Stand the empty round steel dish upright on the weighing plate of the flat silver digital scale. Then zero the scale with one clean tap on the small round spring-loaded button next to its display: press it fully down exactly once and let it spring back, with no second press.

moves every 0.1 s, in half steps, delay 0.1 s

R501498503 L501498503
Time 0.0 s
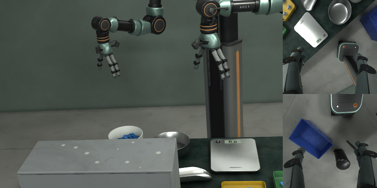C524 R440693757500600500561500421126t500425646i512574647m488574647e501653805 L550657636499600500439499579126t500575645i512426647m488426647e627602656

Lt500502499i500498499m500498499
Lt500510494i500490495m500490495
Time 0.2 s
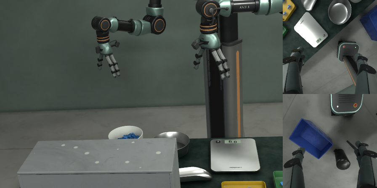C524 R440693757500600500561500421126t500425646i512574647m488574647e501653805 L550657636500600500439499579126t500575645i512426646m488426646e627602657

Lt500519488i500480489m500480489
Lt500523483i500476484m500476484
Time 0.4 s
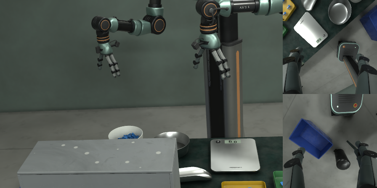C524 R440693757500600500561500421126t500425646i512574647m488574647e501653805 L550657636500600500439499579126t500584640i512417642m488417642e627602657

Lt500518485i500481486m500481486
hold
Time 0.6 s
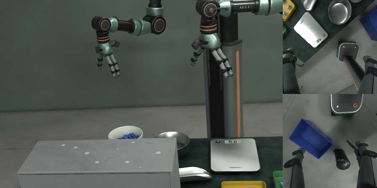C524 R440693757500600500561500421126t500425646i512574647m488574647e501653805 L550657636500600500439499579126t500598630i512403633m488403633e627602657

hold
hold
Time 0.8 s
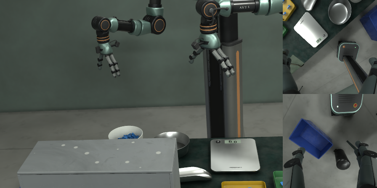C524 R440693757500600500561500421126t500425646i512574647m488574647e501653805 L550657636500600500439499579126t500601626i512400630m488400630e627602657

L501500503
L489512499
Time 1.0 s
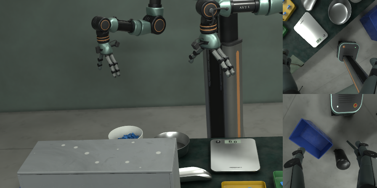C524 R440693757500600500561500421126t500425646i512574647m488574647e501653805 L550657636500600500439499579126t500602626i512400630m488400630e627603657

L474528493t500499501i500499499m500499499
L460544489
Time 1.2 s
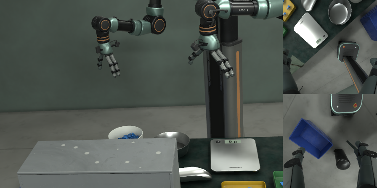C524 R440693757500600500561500421126t500425646i512574647m488574647e501653805 L549659635499600500439499579126t500602626i512400630m488400630e625607658

R499500502 L451556484
L443564482i500501501m500501501
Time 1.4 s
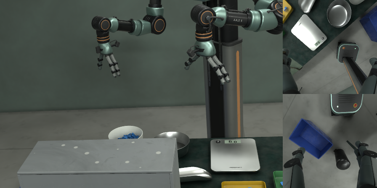C524 R440693757500600500561500421126t500425646i512574647m488574647e501653805 L544664633499600501439499579126t500601626i512400630m488400630e617621662

L437572481t500499501i500501500m500501500
L434578479
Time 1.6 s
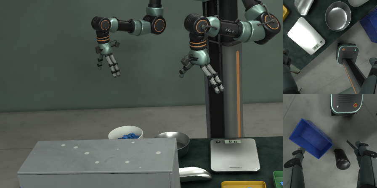C524 R440693757500600500561500421126t500425646i512574647m488574647e501653805 L536673630499600501439499579126t500601627i512401631m488401631e601636670

L432580478t500496504i500503503m500503503
L433580476t500496504i500502501m500502501
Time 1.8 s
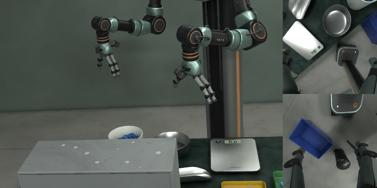C524 R440693757500600500561500421126t500425646i512574647m488574647e501653805 L529682628500600502439499579126t500600628i512403632m488403632e590641674

L433580476t500496503i500504503m500504503
L437578478t500499501i500499499m500499499
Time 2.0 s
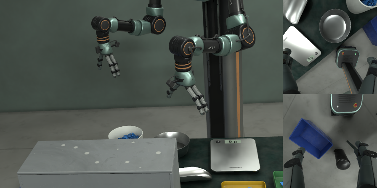C524 R440693757500600500561500421126t500425646i512574647m488574647e501653805 L522691625500600502439499579126t500597630i512405633m488405633e580643677

L442574481t500497502i500500499m500500499
L450566483t500493505i500503502m500503502
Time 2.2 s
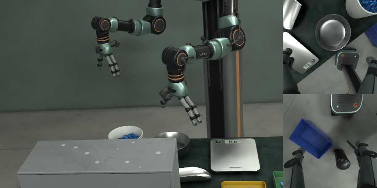C524 R440693757500600500561500421126t500425646i512574647m488574647e501653805 L515699623500600502439499579126t500596631i512404633m488404633e572642678

L460554485t500498501i500503501m500503501
L475534488t500495504i500504503m500504503
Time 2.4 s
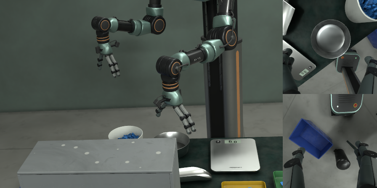C524 R440693757500600500561500421126t500425646i512574647m488574647e501653805 L510705622500600501439499579126t500592634i512406634m488406634e566641678

L490514494t500502499i500501500m500501500
hold
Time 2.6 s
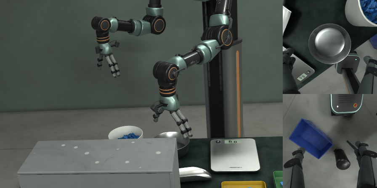C524 R440693757500600500561500421126t500425646i512574647m488574647e501653805 L509707621500600501439499579126t500591635i512408635m488408635e564640677

Li500499499m500499499
hold
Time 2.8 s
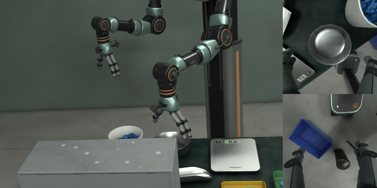C524 R440693757500600500561500421126t500425646i512574647m488574647e501653805 L509707621500600501439499579126t500593633i512408634m488408634e564640677

hold
hold
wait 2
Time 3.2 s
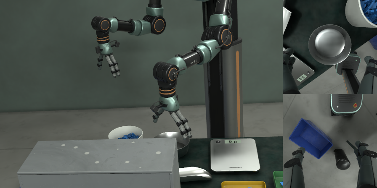C524 R440693757500600500561500421126t500425646i512574647m488574647e501653805 L509707621500600500439499579126t500594633i512407634m488407634e564640677

L497514501
L492534498t500499501i500501501m500501501
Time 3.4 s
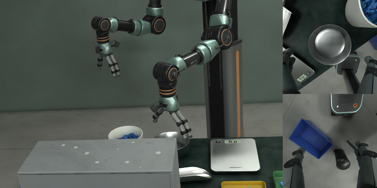C524 R440693757500600500561500421126t500425646i512574647m488574647e501653805 L509709620500600500439499579126t500594633i512407634m488407634e563640677

L492548498
L495552497
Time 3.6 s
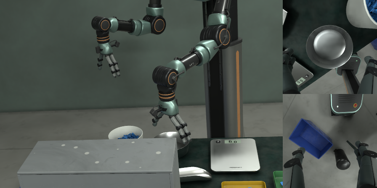C524 R440693757500600500561500421126t500425646i512574647m488574647e501653805 L507714620500600501439499579126t500593634i512408635m488408635e561638677

L500544500t500497502i500503501m500503501
L502528501t500499501i500501501m500501501
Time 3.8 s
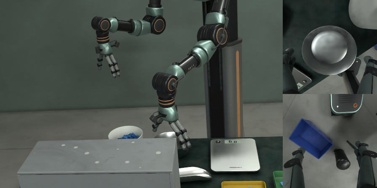C524 R440693757500600500561500421126t500425646i512574647m488574647e501653805 L507718620500600501439499579126t500593634i512408635m488408635e559637676

L503512504
hold
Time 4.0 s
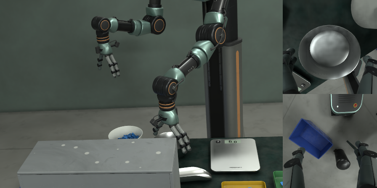C524 R440693757500600500561500421126t500425646i512574647m488574647e501653805 L507721620500600501439499579126t500592635i512409636m488409636e558637676

hold
Lt500494504i500506504m500506504
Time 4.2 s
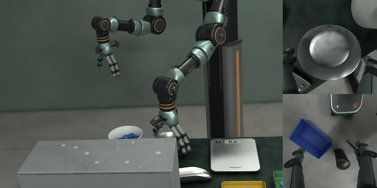C524 R440693757500600500561500421126t500425646i512574647m488574647e501653805 L507721620500600500439499579126t500592635i512409636m488409636e558637676

Lt500486509i500514509m500514509
Li500514509m500514509
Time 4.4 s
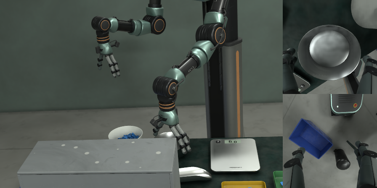C524 R440693757500600500561500421126t500425646i512574647m488574647e501653805 L507721620500600500439499579126t500587638i512414639m488414639e558637676

Lt500488507i500513507m500513507
Lt500490504i500510504m500501500
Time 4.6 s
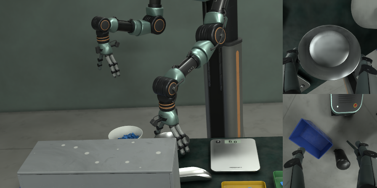C524 R440693757500600500561500421126t500425646i512574647m488574647e501653805 L507721620500600500439500579126t500580643i512421644m488420643e558637676

Lt500498501i500503501m500504502
Lt500492503i500507503m500509504
Lt500486505i500512505m500515506
hold
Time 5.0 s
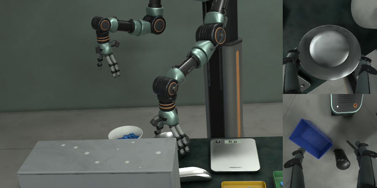C524 R440693757500600500561500421126t500425646i512574647m488574647e501653805 L507721620500600500439500579126t500578643i512422644m488421644e558637676

Lt500484506i500514505m500516506
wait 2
L503482502
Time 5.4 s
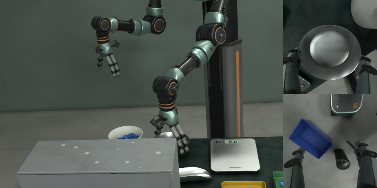C524 R440693757500600500561500421126t500425646i512574647m488574647e501653805 L507721620500600500439500579126t500579643i512423644m488422644e558637676

L508464498
L525450489
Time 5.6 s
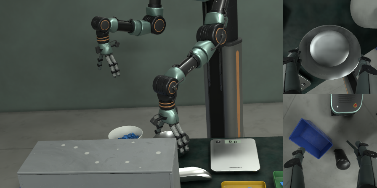C524 R440693757500600500561500421126t500425646i512574647m488574647e501653805 L508718620500600500439499579126t500579643i512423644m488422644e560638676

L545446481
L571462471
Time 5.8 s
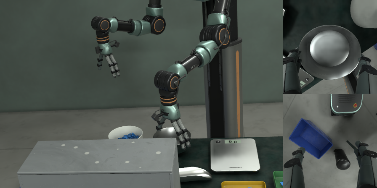C524 R439693757500600500561500421126t500425646i512574647m488574647e501653805 L511714618500600500439500579126t500579643i512423644m488422644e562638676

L589482463
L600494460
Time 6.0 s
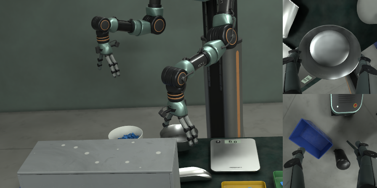C524 R440693757500600500561500421126t500425646i512574647m488574647e501653805 L518710615500600500439500579126t500579643i512423644m488422644e568639675

L601496458
L597496458
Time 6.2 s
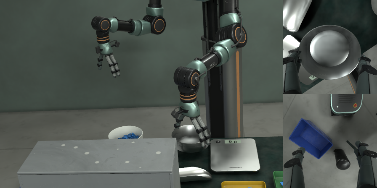C524 R440693757500600500561500421126t500425646i512574647m488574647e501653805 L529710610499600500439499579126t500579643i512423644m488422644e576639672

L596496460
L597496462
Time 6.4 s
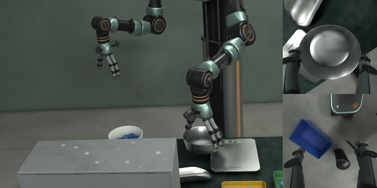C524 R440693757500600500561500421126t500425646i512574647m488574647e501653805 L542710604499600500439499579126t500579643i512423644m488422644e587637668

L594496463
L582504468
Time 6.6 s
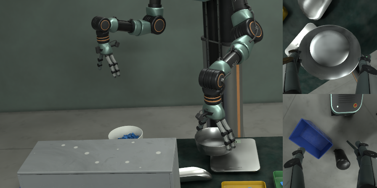C524 R440693757500600500561500421126t500425646i512574647m488574647e501653805 L552710600499600500439499579126t500579643i512423644m488422644e593634666

L566512475
L543516485
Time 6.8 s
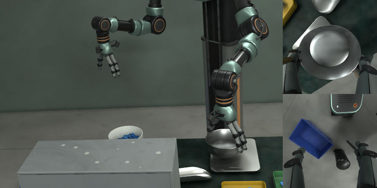C524 R440693757500600500561500421126t500425646i512574647m488574647e501653805 L559712597499600501439499579126t500579643i512423644m488422644e596632665

L525516491
L511508497
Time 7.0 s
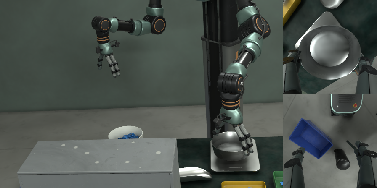C524 R440693757500600500561500421126t500425646i512574647m488574647e501653805 L562714596499600501439499579126t500579643i512423644m488422644e596632664

hold
hold
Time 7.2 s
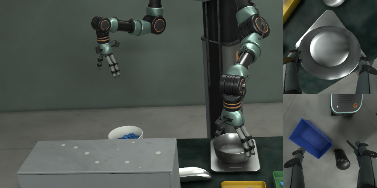C524 R440693757500600500561500421126t500425646i512574647m488574647e501653805 L563714596499600500439499579126t500579643i512423644m488422644e596632664

hold
Lt500483506i500512505m500514505
hold
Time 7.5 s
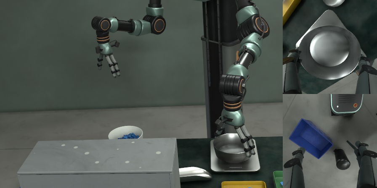C524 R440693757500600500561500421126t500425646i512574647m488574647e501653805 L563714596499600500439499579126t500579643i512423644m488422644e596632664

L500496504
hold
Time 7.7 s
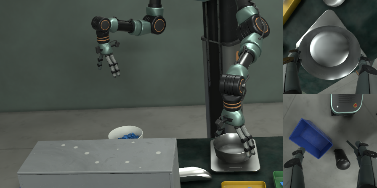C524 R440693757500600500561500421126t500425646i512574647m488574647e501653805 L563714596500600500439499579126t500579643i512422645m488422644e596632664

hold
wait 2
L498500503
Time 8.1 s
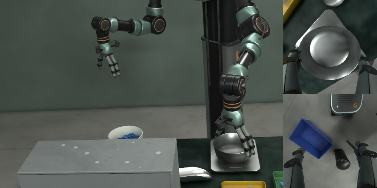C524 R440693757500600500561500421126t500425646i512574647m488574647e501653805 L563714596500600500439499579126t500579643i512422645m488422644e596632664

L498502503
L501504503
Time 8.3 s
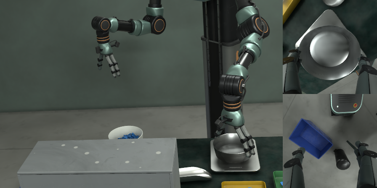C524 R440693757500600500561500421126t500425646i512574647m488574647e501653805 L562715596500600500439499579126t500579643i512422645m488422644e595632664

L501504503
L501506503
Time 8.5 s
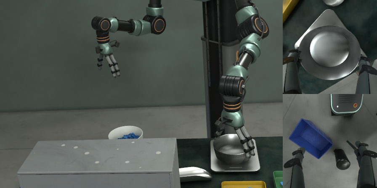C524 R440693757500600500561500421126t500425646i512574647m488574647e501653805 L563716596500600500439499579126t500579643i512422645m488422644e595632664

L500506504
L501496503
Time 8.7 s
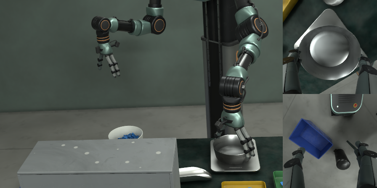C524 R440693757500600500561500421126t500425646i512574647m488574647e501653805 L563716596500600500439500579126t500579643i512422645m488422644e594632664

hold
hold
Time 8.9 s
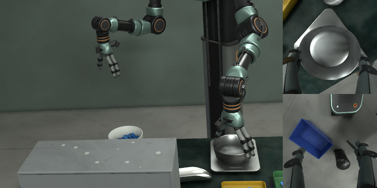C524 R440693757500600500561500421126t500425646i512574647m488574647e501653805 L563716596500600500439499579126t500579643i512422645m488422644e595632664

hold
hold
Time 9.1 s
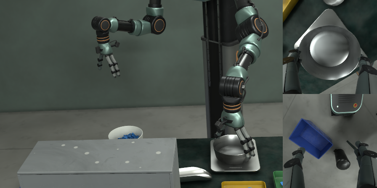C524 R440693757500600500561500421126t500425646i512574647m488574647e501653805 L563716596500600500439499579126t500579643i512422645m488422644e595632664

hold
Lt500487505i500509503m500510504
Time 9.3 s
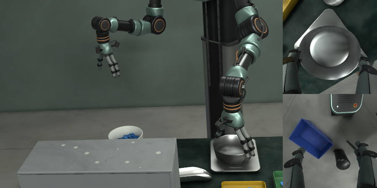C524 R440693757500600500561500421126t500425646i512574647m488574647e501653805 L563716596500600500439500579126t500579643i512422645m488422644e595632664

Lt500496502i500503502m500503502
Lt500501500i500499500m500499500
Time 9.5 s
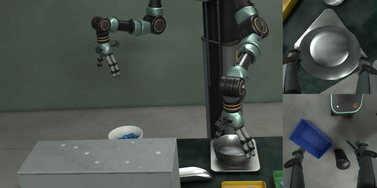C524 R440693757500600500561500421126t500425646i512574647m488574647e501653805 L563716596500600500439499579126t500579643i512422644m488421644e595632664

Lt500502499i500498499m500498499
Lt500503498i500498498m500498498
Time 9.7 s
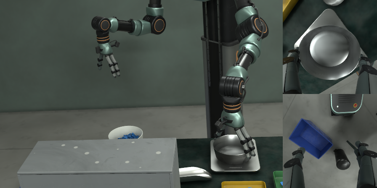C524 R440693757500600500561500421126t500425646i512574647m488574647e501653805 L563716596500600500439499579126t500581642i512420644m488419643e595632664

Lt500503497i500497497m500497497
Lt500512491i500489492m500489492
